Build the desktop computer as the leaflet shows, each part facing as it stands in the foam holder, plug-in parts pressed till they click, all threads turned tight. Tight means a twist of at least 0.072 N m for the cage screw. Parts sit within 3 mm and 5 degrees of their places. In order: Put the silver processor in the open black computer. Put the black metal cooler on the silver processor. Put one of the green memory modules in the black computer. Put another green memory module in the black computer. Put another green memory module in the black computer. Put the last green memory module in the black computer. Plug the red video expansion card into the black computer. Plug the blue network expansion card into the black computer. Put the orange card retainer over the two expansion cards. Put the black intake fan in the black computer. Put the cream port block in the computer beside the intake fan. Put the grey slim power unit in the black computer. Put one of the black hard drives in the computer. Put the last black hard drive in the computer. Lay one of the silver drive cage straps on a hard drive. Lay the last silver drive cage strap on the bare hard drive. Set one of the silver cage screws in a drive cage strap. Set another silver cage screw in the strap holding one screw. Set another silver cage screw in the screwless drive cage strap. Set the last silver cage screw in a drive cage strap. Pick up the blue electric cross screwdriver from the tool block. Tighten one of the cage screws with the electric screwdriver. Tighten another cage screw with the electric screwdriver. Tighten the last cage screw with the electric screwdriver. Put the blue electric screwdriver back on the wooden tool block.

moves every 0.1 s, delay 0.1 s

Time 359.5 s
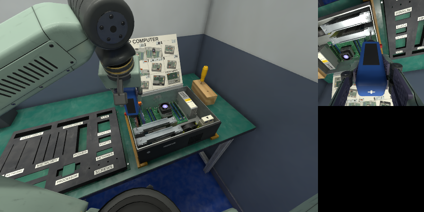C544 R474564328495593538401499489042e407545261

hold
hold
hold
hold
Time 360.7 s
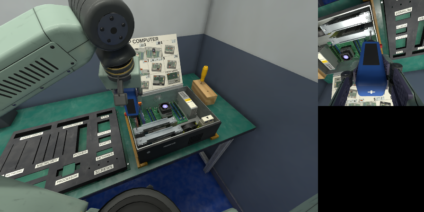C544 R474564328495593537401499489042e407545261

hold
hold
R500505501499501500500
hold
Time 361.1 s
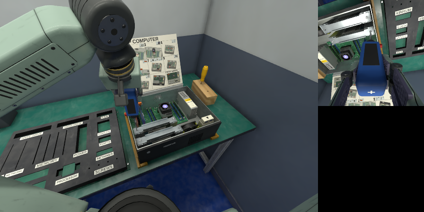C544 R474564328495592538401499489042e407545261

hold
R500505500
hold
hold
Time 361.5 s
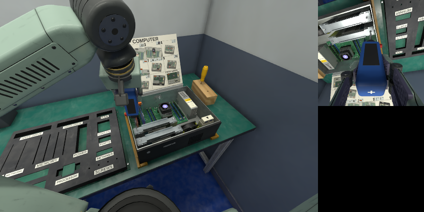C544 R474564328494593538401499488042e407545261

hold
hold
R500502500499501500500
R500499500499499500500
R500495500
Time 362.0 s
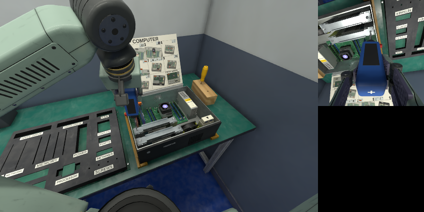C544 R474564328494593538401499487042e407545261

R500492499
R500488499
R503487500
R512487505
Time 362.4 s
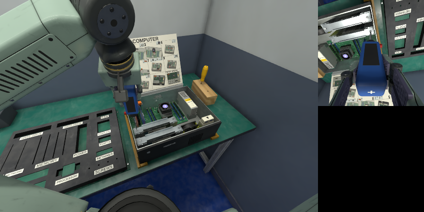C544 R474562328494593537401499487042e408543261

R524488509
R537491514500501500500
R546494518
R552497520501502500500e529480545
